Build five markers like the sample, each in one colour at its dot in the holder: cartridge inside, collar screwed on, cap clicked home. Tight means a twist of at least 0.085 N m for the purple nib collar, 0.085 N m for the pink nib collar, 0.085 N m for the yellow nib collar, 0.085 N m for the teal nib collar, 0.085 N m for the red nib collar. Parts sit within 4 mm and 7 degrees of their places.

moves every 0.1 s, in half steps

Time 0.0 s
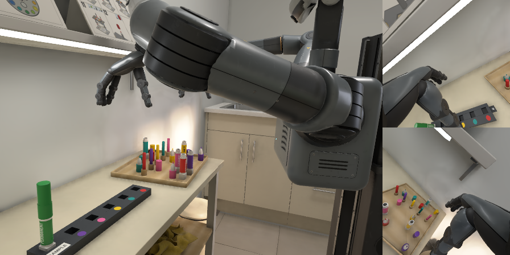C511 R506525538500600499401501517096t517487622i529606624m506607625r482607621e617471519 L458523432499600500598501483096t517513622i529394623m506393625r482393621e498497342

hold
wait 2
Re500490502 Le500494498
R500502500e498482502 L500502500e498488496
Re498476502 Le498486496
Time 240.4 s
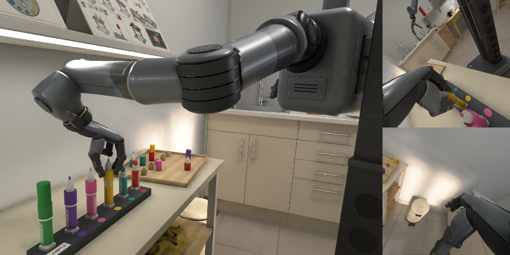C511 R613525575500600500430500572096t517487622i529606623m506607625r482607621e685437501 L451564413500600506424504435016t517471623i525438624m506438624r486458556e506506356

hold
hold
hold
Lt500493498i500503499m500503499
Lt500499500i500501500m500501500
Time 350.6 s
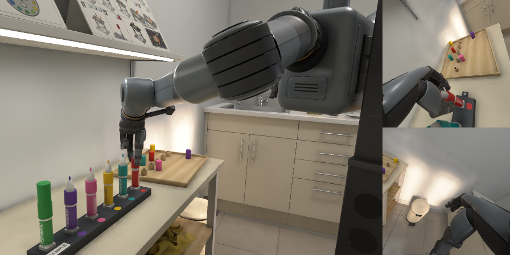C511 R613525575500600500430500572096t517487622i529606623m506607625r482607621e684436501 L463565442500600499543499410028t517475623i526431624m506431625r487459563e517500345

L500498502502406502500t500501500
L498498502500400504500r500500502
L498498504498394504500r500500501
L498500504500392502500r500500501
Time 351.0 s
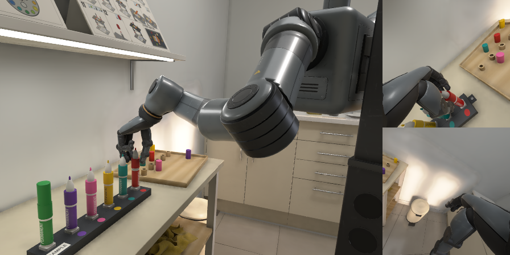C511 R613525575500600500430500572096t517487622i529606623m506607625r482607621e684436501 L463564442500600500593500464029t517476623i526431624m506430625r487460566e526520350

L498500502500400502500
L500500502498414502500
L502498502498436502500
L502500500498466500500
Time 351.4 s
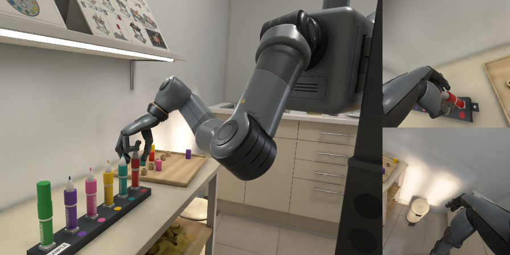C511 R613525575500600500430500572096t517487622i529606623m506607625r482607621e684436501 L462564442499600500599501517029t517476623i526431624m506430625r487460567e524535365

L500500500498490500500
hold
hold
L500502500t500496500i500503500m500505499
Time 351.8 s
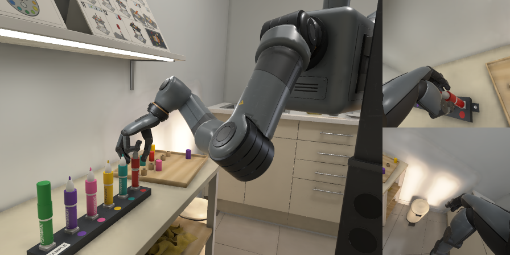C511 R613525575500600500430500572096t517487622i529606623m506607625r482607621e685436501 L462564442499600499598501522028t517476623i526431624m506430625r487460567e523536366

Lm500505499
Lt500496500i500503500m500505500
L500500500t500496500i500503500m500504500
Li500503500
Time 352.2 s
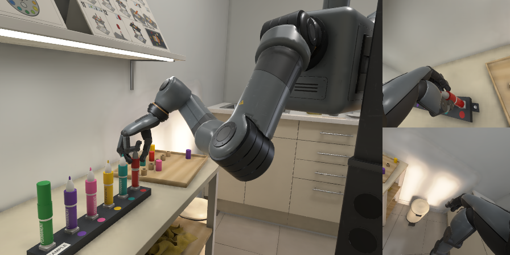C511 R613525575500600500430500572096t517487622i529606623m506607625r482607621e685436501 L462564442499600499598501522020t517472624i525435624m506436625r487460567e524536366

L500500500500506500500t500498500i500499500m500501500
L500500500500532500500t501492497i500502499m500503498r500500498
L500502500500562500500t501485495i500506498m500506497r500500497e510450437
L500502498502586498500t501484495i499508498m500508497
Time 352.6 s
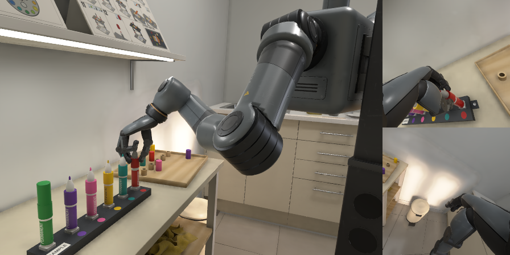C511 R613525575500600500430500572096t517487622i529606623m506607625r482607621e685436501 L462565443499600499599501489016t517469623i525435624m506437624r487460564e524531360

L502500498502600498500r500500497
L502500498502606500500r500500497
L500500500502606500500r500500497
L500500500500598498500r500500497
